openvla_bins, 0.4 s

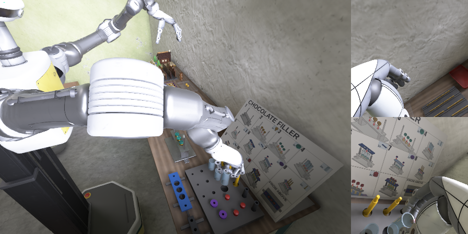R 194 205 649, 4 80 60, 96 13 -23, 22, tips 15 31 134, 26 69 135, 7 69 135, -11 45 62. L -38 -412 926, 4 80 60, -94 23 -25, 104, tips 9 10 133, 25 -112 135, 6 -113 135, -11 -113 131. Base. Camera 697, -4 -80 -60

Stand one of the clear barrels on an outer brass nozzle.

93 69 138 128 117 118 17 128 128 128 128 128 128 128 128 128 128 130 127 128 128 128 128 128 128 255 128 128 128 128 128 128 128 128 128 128 128 128 128 128 128
